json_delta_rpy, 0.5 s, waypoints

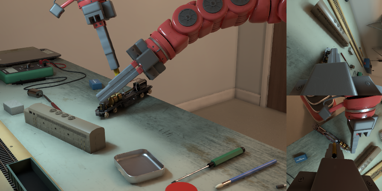R 588 -246 946, -16 29 -94, 61 78 14, 10. L 654 -185 899, 79 -22 -57, 43 -45 78, 0. Camera 991 447 1140, -54 -78 -32, -82 58 -3

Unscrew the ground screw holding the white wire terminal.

{"right": {"position": {"x": 0.5, "y": -2.8, "z": 2.0}, "rotation": {"roll": -0.1, "pitch": 0.5, "yaw": -0.6}, "grip": 0.01}, "left": {"position": {"x": 0.2, "y": -0.1, "z": -1.6}, "rotation": {"roll": -0.4, "pitch": 0.4, "yaw": 0.0}}}
